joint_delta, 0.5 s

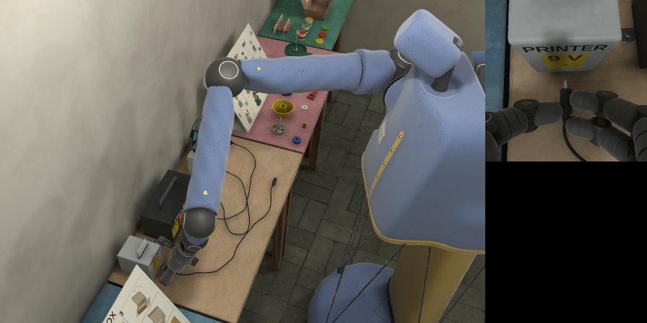R joints 98 -8 -116 83 -73 -9 -63, 794 207 41, 36 -16 -92, -41 -91 -1, 5, tips 0 -15 159, 15 13 162, -15 11 161. Torso joints 687. Base. Camera 555 1101 1501, 1 -69 -73, -100 -2 0

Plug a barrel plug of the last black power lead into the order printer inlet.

R498512506489510521467495t500511493i500487493m500491495 B500500500
